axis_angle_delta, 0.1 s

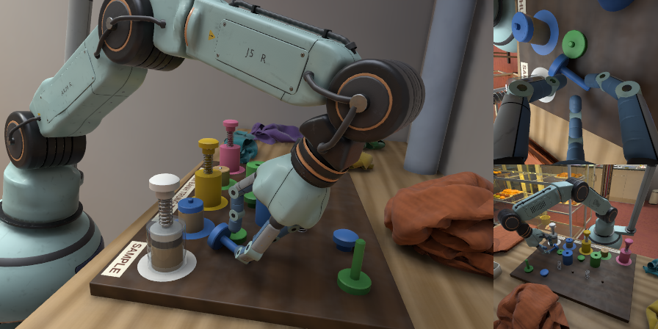R 386 -283 60, -44 37 -82, 64 -51 -57, 28, tips 0 -22 146, 20 11 147, -19 11 147. Base. Camera 368 -687 297, 3 95 -31, 100 -2 4

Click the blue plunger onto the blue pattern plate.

position: 0.0 0.0 -0.1; gripper: 2.9; thumb: 0.0 0.0 0.0; index: 0.0 0.0 0.0; middle: 0.0 0.1 0.0
base: 0.0 0.0 0.0
